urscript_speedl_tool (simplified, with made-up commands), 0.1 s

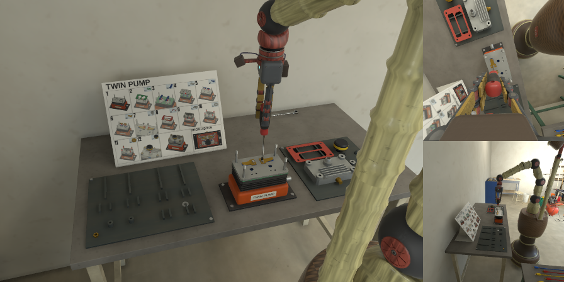R 154 500 817, 1 100 0, 0 1 -100, 31. Base. Camera 1582, 0 59 81, 100 0 0

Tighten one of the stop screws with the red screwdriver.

speedl(in_tool([0.000, 0.000, 0.000, -0.01, -0.03, 0.29]), a=5)
rq_move(212)
set_base([0.000, 0.000, 0.00])
